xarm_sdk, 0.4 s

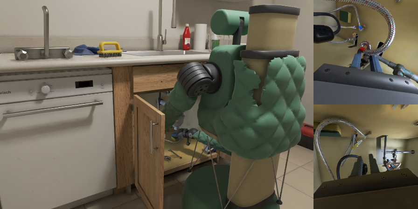R 723 -130 119, 91 24 -32, -32 93 -20, 20. L 926 88 195, 1 -58 -81, 3 81 -58, 25. Base. Camera -734 949 906, 82 -51 -28, -52 -85 1
right.set_servo_cartesian([723.0, -129.7, 119.1, -148.5, 67.9, -131.5])
right.set_gripper_position(155)
left.set_servo_cartesian([925.5, 88.4, 195.3, -144.4, 1.4, 179.1])
left.set_gripper_position(192)
base.move(0.0, 0.0, 0.0)

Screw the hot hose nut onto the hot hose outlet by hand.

right.set_servo_cartesian([723.1, -129.7, 119.1, -148.4, 67.9, -131.5])
left.set_servo_cartesian([925.3, 87.9, 195.2, -157.1, 1.3, 179.4])
left.set_gripper_position(68)
base.move(-0.1, 0.1, 0.0)
